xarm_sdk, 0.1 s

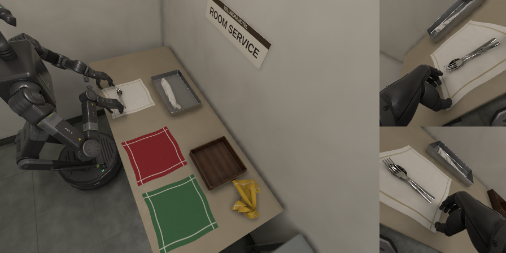R 346 -115 849, 2 1 -100, 100 0 2, 34, tips 15 22 125, 21 71 126, 4 71 125, -13 72 122, -28 74 109. L 340 133 842, 2 0 -100, -100 0 -2, 59, tips 15 -15 125, 21 -102 125, 4 -76 126, -13 -75 122, -28 -76 109. Base. Camera 354 -1014 1875, 31 47 -82, 89 -45 8
right.set_servo_cartesian([345.7, -115.0, 848.7, 178.6, -0.5, 90.2])
right.set_gripper_position(297)
right.move_thumb(15.1, 22.4, 124.7)
right.move_index(21.1, 71.0, 125.8)
right.move_middle(4.0, 71.0, 125.1)
right.move_ring(-12.7, 72.3, 121.8)
right.move_little(-27.7, 73.9, 109.2)
left.set_servo_cartesian([339.9, 133.0, 842.5, -178.7, -0.3, -90.0])
left.set_gripper_position(522)
left.move_thumb(15.1, -15.0, 124.8)
left.move_index(21.1, -102.1, 125.4)
left.move_middle(4.5, -75.6, 125.5)
left.move_ring(-12.7, -74.9, 121.8)
left.move_little(-27.6, -76.5, 109.3)
base.move(0.0, 0.0, 0.0)

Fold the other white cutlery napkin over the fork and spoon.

right.set_servo_cartesian([343.5, -106.5, 834.2, 178.6, 0.2, 90.2])
right.set_gripper_position(298)
right.move_thumb(15.2, 22.1, 124.8)
right.move_index(21.1, 71.0, 125.9)
right.move_middle(4.0, 71.2, 124.7)
right.move_ring(-12.8, 73.0, 121.8)
right.move_little(-27.6, 74.5, 109.2)
left.set_servo_cartesian([337.1, 139.6, 830.9, -178.3, 0.1, -90.0])
left.set_gripper_position(461)
left.move_thumb(15.1, -18.0, 124.8)
left.move_index(21.5, -103.5, 124.8)
left.move_middle(4.5, -72.1, 125.5)
left.move_ring(-12.7, -71.4, 121.8)
left.move_little(-27.6, -74.5, 109.3)
